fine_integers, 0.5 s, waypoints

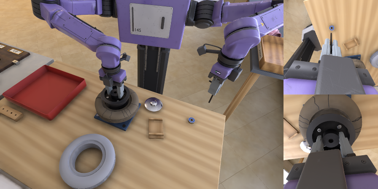R 458 -82 136, 0 0 -100, -20 -98 0, 43. L 441 300 227, 0 0 -100, 82 -57 0, 8. Base. Camera 898 123 637, -67 -13 -73, -22 98 2
45783,-8196,13617,-31258,3123,-11,4349,44097,29977,22667,-27818,-14570,21,809,0,0,0

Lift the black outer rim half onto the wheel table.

49311,-23851,14469,-31245,3134,4,3346,44072,29960,22657,-27816,-14567,17,0,-6,0,-3
